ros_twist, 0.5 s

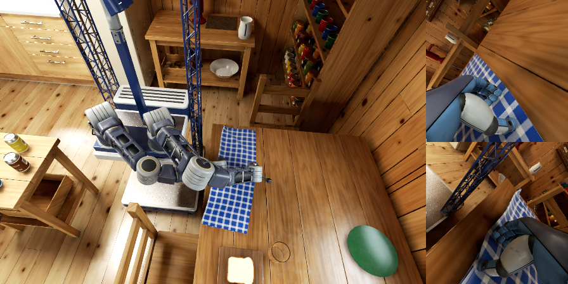R 244 438 13, 0 1 -100, -100 9 0, 44, tips 13 11 104, 18 68 105, 3 67 105, -10 68 102. L 257 627 18, 0 0 -100, 100 -10 0, 44, tips 12 -11 104, 18 -67 105, 3 -68 105, -11 -68 102. Camera 866 434 1116, -59 -3 -81, -9 100 2

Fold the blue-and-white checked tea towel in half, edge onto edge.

right_twist: {linear: {x: -0.001, y: 0.001, z: -0.002}, angular: {x: 0.00, y: 0.00, z: 0.00}}
right_gripper: {position: 0.044}
right_thumb: {thumb_x: 0.000, thumb_y: 0.000, thumb_z: 0.000}
right_index: {index_x: 0.000, index_y: 0.000, index_z: 0.000}
right_middle: {middle_x: 0.000, middle_y: 0.000, middle_z: 0.002}
right_ring: {ring_x: 0.000, ring_y: 0.000, ring_z: 0.000}
left_twist: {linear: {x: 0.004, y: 0.000, z: -0.015}, angular: {x: 0.00, y: 0.00, z: 0.00}}
left_gripper: {position: 0.044}
left_thumb: {thumb_x: 0.000, thumb_y: 0.000, thumb_z: 0.000}
left_index: {index_x: 0.000, index_y: 0.000, index_z: 0.000}
left_middle: {middle_x: 0.000, middle_y: 0.000, middle_z: 0.000}
left_ring: {ring_x: 0.000, ring_y: 0.000, ring_z: 0.000}
